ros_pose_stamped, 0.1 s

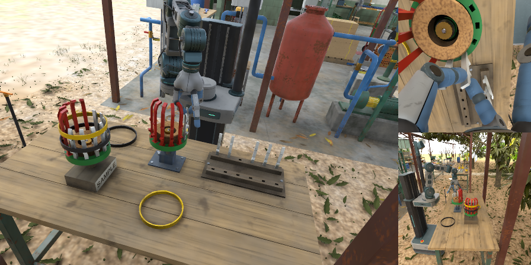R 429 49 254, 0 -1 -100, -67 74 0, 3, tips 0 -9 157, 109 0 151, 0 13 157, -102 0 154. Base. Camera 1211 314 714, -80 -21 -56, -32 94 10
pose: {position: {x: 0.4292, y: 0.0490, z: 0.2544}, orientation: {x: 0.362, y: -0.932, z: 0.002, w: 0.001}}
gripper: {position: 0.0025}
thumb: {thumb_x: 0.0000, thumb_y: -0.0086, thumb_z: 0.1565}
index: {index_x: 0.1086, index_y: 0.0000, index_z: 0.1505}
middle: {middle_x: 0.0000, middle_y: 0.0129, middle_z: 0.1571}
ring: {ring_x: -0.1017, ring_y: 0.0000, ring_z: 0.1543}
base: {forward: 0.0000, left: 0.0000, turn_left: 0.000}

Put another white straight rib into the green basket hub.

pose: {position: {x: 0.4307, y: 0.0479, z: 0.2498}, orientation: {x: 0.362, y: -0.932, z: 0.002, w: 0.001}}
gripper: {position: 0.0000}
thumb: {thumb_x: 0.0000, thumb_y: 0.0042, thumb_z: 0.1488}
index: {index_x: 0.1089, index_y: 0.0000, index_z: 0.1503}
middle: {middle_x: 0.0000, middle_y: -0.0074, middle_z: 0.1454}
ring: {ring_x: -0.1016, ring_y: 0.0000, ring_z: 0.1544}
